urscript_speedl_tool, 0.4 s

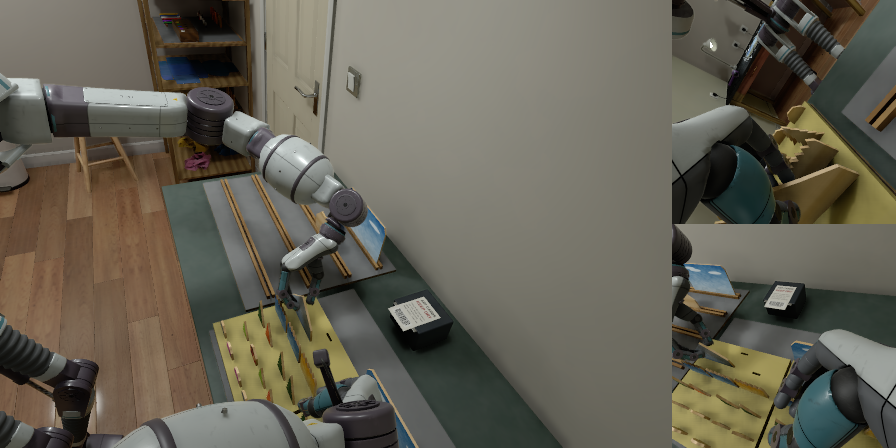R 30 652 344, -56 76 33, 77 34 53, 19, tips 21 38 153, 30 78 154, 6 78 154. L -11 765 661, 9 91 -39, 93 6 35, 20, tips 22 -38 153, 30 -78 155, 6 -78 155. Base. Camera 881, 6 62 78, 100 -9 0

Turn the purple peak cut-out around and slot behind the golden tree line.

speedl(in_tool([0.000, 0.000, 0.000, 0.00, 0.00, 0.00]), a=5) # right
rq_move(214) # right
set_thumb([0.000, 0.000, 0.000]) # right
set_index([0.000, 0.000, 0.000]) # right
set_middle([0.000, 0.000, 0.000]) # right
speedl(in_tool([-0.014, -0.002, -0.031, 0.00, 0.00, 0.00]), a=5) # left
rq_move(212) # left
set_thumb([0.000, 0.000, 0.000]) # left
set_index([0.000, 0.000, 0.000]) # left
set_middle([0.000, 0.000, 0.000]) # left
set_base([0.000, 0.000, 0.000])
